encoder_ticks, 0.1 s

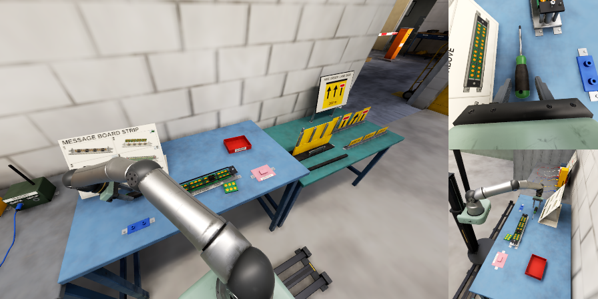R joints -13 72 38 51 -59 97 -31, 632 206 37, -11 -56 -82, -98 19 0, 50. Torso joints 553. Base. Camera 1 101 713, 61 -44 -66, -59 -81 0
1898,2867,2484,2629,1380,3150,1691,50,553,0,0,2048

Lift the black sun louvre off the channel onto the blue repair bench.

1922,2808,2492,2672,1404,3163,1687,50,553,0,0,2048
